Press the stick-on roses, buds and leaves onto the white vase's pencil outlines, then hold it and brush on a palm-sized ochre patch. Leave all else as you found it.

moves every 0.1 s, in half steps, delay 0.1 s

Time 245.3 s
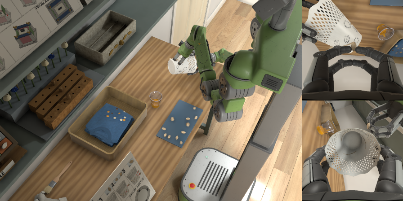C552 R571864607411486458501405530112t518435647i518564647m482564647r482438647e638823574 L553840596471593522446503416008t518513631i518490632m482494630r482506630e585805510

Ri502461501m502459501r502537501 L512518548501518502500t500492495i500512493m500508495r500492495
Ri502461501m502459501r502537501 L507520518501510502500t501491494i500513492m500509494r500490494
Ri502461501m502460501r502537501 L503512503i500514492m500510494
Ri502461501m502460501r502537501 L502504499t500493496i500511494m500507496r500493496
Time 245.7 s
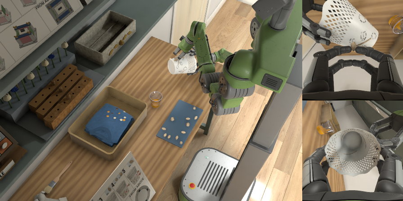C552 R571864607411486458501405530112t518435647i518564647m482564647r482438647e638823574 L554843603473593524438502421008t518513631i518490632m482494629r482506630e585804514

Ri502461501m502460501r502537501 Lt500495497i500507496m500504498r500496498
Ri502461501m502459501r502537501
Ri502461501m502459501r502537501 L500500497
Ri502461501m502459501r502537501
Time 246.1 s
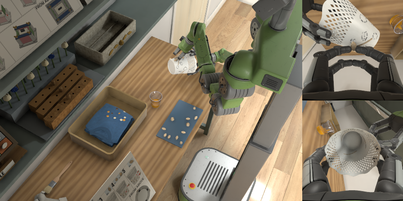C552 R571864606411486458501404530112t518435647i518564647m482564647r482438647e638823574 L554843603473593524438503421008t519513631i518490632m482494630r482506630e585804514

Ri502461501m502460501r502537501 L500504497502502499500
Ri502461501m502460501r502537501 L502512499500508500500
Ri502461501m502459501r502537501 L503516497500510500500
Ri502461501m502459501r502537501 L500512497
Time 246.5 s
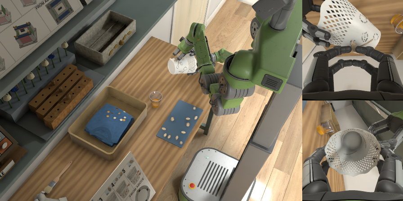C552 R571864606411486458501404530112t518435647i518564647m482564647r482438647e638823574 L554845603474593525436503423008t519513631i518490632m482494630r482506630e585805514

Ri502461501m502459501r502537501 L500506497
Ri502461501m502460501r502537501
Ri502461501m502460501r502538501
Ri502461501m502460501r502538501
Ri502461501m502460501r502538501
Ri502461501m502460501r502538501 Lt500498499i500504498m500502499r500498499
Ri502461501m502460501r502538501 Lt500501500i500501500m500501500r500499500
Ri502461501m502460501r502538501 Li500499500m500499500r500501500
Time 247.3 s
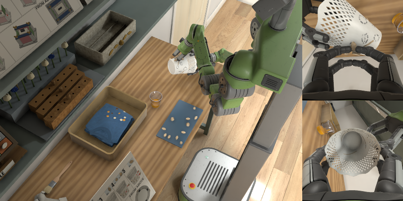C552 R571864606411486458501404530112t518435647i518563647m482564647r482438647e638823574 L554846603474593526435503424008t519514631i518490632m482493630r482507630e585806513

Ri502461501m502460501r502538501 Lt500502500i500498500m500498500r500502500
Ri502461501m502460501r502538501 L499494496t500503500i500497500m500498499r500502499
Ri502461501m502460501r502537501 L497488497t500503500i500496500m500497499r500503499
Ri502461501m502459501r502537501 L501486502t500505499i500493499m500491500r500509500
Ri502461501m502459501r502537501 L510490512t500502500m500491501r500509501
Ri502461501m502459501r502537501 L513498515t500501500
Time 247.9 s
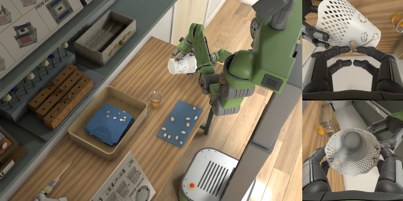C552 R571864606411486458501404530112t518435647i518564647m482564647r482438647e638823574 L554845604474593526435503424018t519518631i518484631m482487630r482513630e585805514

Ri502461501m502460501r502537501 L509504508i500499500
Ri502461501m502460501r502537501 L503506500
Ri502461501m502459501r502537501 L500508497m500499500
Ri502461501m502460501r502538501 L499506496
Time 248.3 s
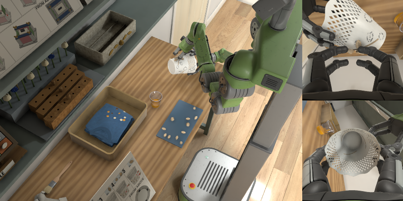C552 R571864607411486458501405530112t518435647i518563647m482564647r482438647e638823574 L556845606474593526435503424021t519518631i518482631m482483630r482517631e585804515

Ri502461501m502460501r502538501
Ri502461501m502460501r502538501 L502500496t499500501
Ri502461501m502460501r502538501 L502492496
Ri502461501m502460501r502538501 L498492491
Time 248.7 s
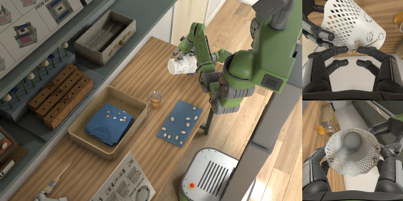C552 R571864607410487458500404530112t518435647i518563647m482564647r482438647e638823574 L556846606474593526435503424020t518518630i518482631m482482630r482517631e585804515

Ri502461501m502459501r502537501 L494494484
Ri502461501m502459501r502537501 L494502484
Ri502461501m502459501r502537501 L498506491
Ri502461501m502460501r502538501 L500508497t501500500
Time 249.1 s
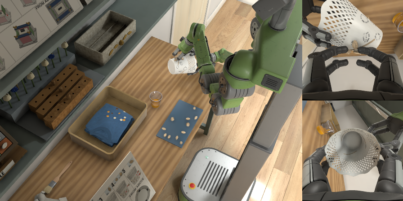C552 R571864606411486458501404530112t518435647i518564647m482564647r482438647e638823574 L554845604474593526435503424021t518518631i518482631m482482630r482517631e585805514

Ri502461501m502460501r502538501
Ri502461501m502459501r502537501
Ri502461501m502459501r502537501 L502500496
Ri502461501m502459501r502537501 L502500496
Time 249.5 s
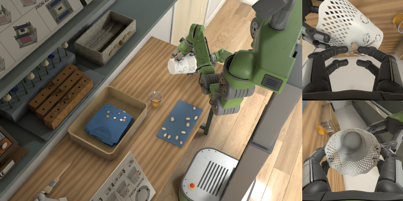C552 R571864607411486458501405530112t518435647i518564647m482564647r482438647e638823574 L555846604474593526435503424021t519518631i518482631m482482630r482517631e585806514

Ri502461501m502460501r502538501
Ri502461501m502460501r502538501
Ri502461501m502459501r502537501
Ri502461501m502459501r502537501 L504496499
Ri502461501m502459501r502537501 L506496500
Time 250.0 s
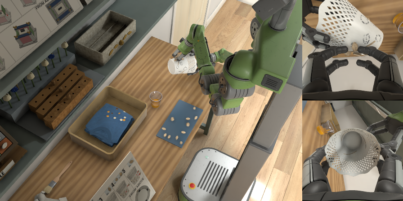C552 R571864606411486458501404530112t518435647i518564647m482564647r482438647e638823574 L555847604474593526435503424021t519518631i518482631m482482630r482517631e585806514

Ri502461501m502459501r502538501
Ri502461501m502459501r502537501
Ri502461501m502459501r502537501
Ri502461501m502459501r502537501 Lt499499499
Ri502461501m502459501r502537501
Ri502461501m502459501r502537501
Ri502461501m502459501r502537501 Lt500499499
Ri502461501m502459501r502537501
Ri502461501m502459501r502537501
Ri502461501m502459501r502537501 L502498499t500499500
Ri502461501m502459501r502537501
Ri502461501m502459501r502538501 L503496497
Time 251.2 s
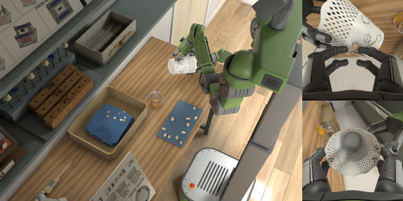C552 R571864607411486458501405530112t518435647i518564647m482564647r482438647e638823575 L555846605474593526435503424021t518518630i518482631m482482630r482517631e585805514

Ri502461501m502459501r502538501
Ri502461501m502459501r502537501
Ri502461501m502459501r502537501 L500498497t501498499
Ri502461501m502459501r502537501 L498500494
Ri502461501m502459501r502537501
